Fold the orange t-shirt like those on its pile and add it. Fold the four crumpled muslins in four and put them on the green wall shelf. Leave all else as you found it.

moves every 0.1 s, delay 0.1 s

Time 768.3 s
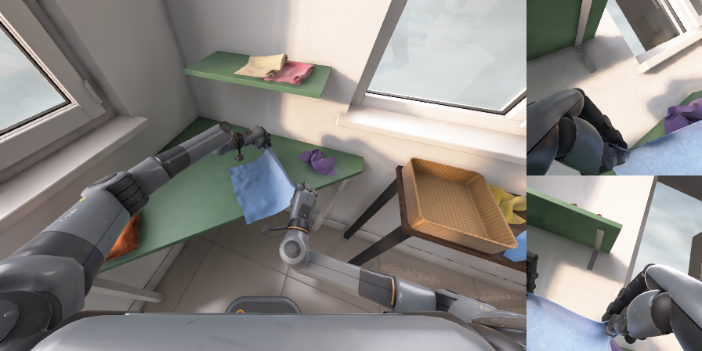C551 R534630340506549587536418544000t515545624i524553625m506552626r487548621e601612248 L508631398557577529443562446000t515461623i524452624m506451624r487453621e426584299 E500550

R507505502500500499500 L507504503500499499500e510500503
R503503501 L504502501e505498502
R501501500 Le502500501
hold
hold
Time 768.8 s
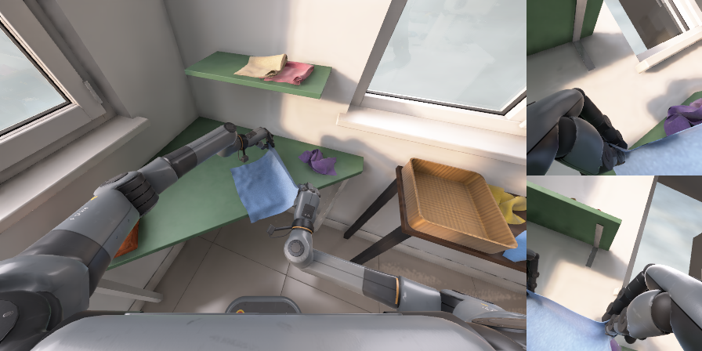C551 R536632340507549587535418544000t515545624i524553625m506552626r487548621e602611248 L510632399558576529444563446000t515461623i524452624m506451624r487453621e429584300 E500550

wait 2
R497498499499501500500 L498498500
R494495498498502500500 L495496499499501501500
R491493496497503501500 L493493498
R488493495496504501500 L491492497499502501500
R485493494496504501500 L488492495499502501500
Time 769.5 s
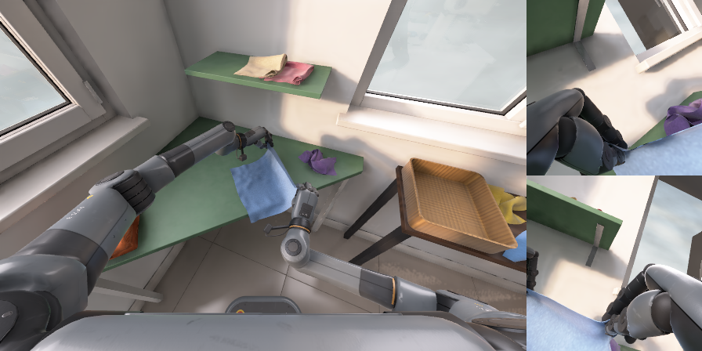C551 R533630339509552585538419546000t515545624i524553625m506552626r487548621e598614248 L508630399557577528443562446000t515461623i524452624m506451624r487453621e425582300 E500550

R483494493496504501500 L486493495499502502500
R483496493497503500500 L485496494499502501500
R483499493499502500500 L486498494
R483502493 L485502494500501500500
R484505493e488506503 L484505494501502501500
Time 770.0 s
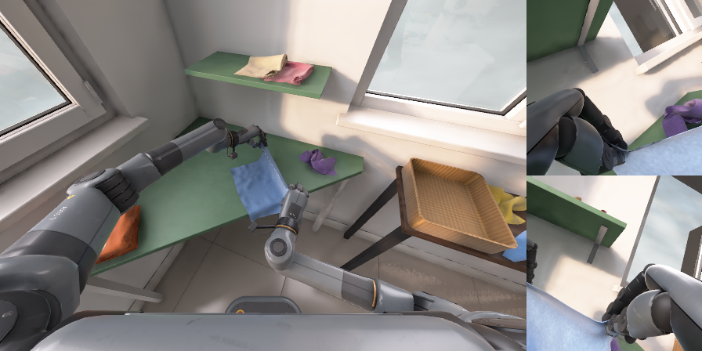C551 R524628335513556581541422547000t515545624i524553625m506552626r487548621e589619248 L500628395556579525440560447000t515461623i524452624m506451624r487453621e418581297 E500550

R484507493e488505503 L483509493
R483509493e487505502 L483510493500501500500
R484510493 L484510493500501500500
R484511493 L484511493501501500500
R485511494499500500500 L485511494501501500500
